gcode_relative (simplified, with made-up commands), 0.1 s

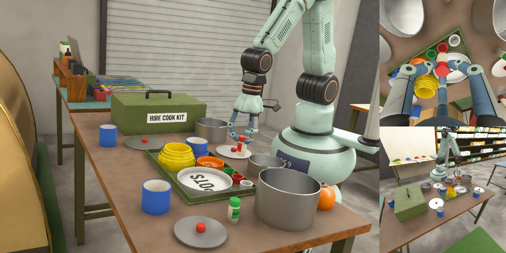R 350 -27 164, 2 -1 -100, 97 23 2, 24, tips 0 -21 147, 17 9 146, -18 10 147. Base. Camera 1192 612 490, -65 -70 -28, -75 66 9

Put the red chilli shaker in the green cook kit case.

G91 G1 X-0.1 Y-0.1 Z-3.0 A0.0 B0.0 C0.0 S9.3
